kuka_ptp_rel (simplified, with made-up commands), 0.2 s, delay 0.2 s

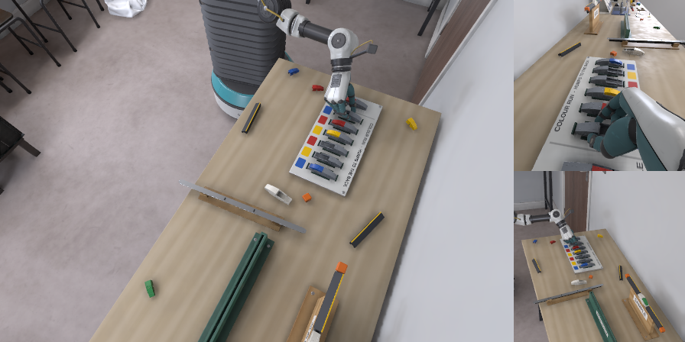R joints 44 36 54 -11 -66 107, 575 -677 35, 54 -17 -82, -32 -95 -2, 9, tips 16 30 124, 15 62 125, 7 45 63, -10 43 56, -22 42 51. Torso joints 241. Base. Camera 493 -1337 825, -17 42 -89, 95 30 -4

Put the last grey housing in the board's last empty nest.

PTP_REL {A1 -1.58, A2 0.25, A3 0.73, A4 0.22, A5 1.96, A6 2.15}
GRIP(0.0)
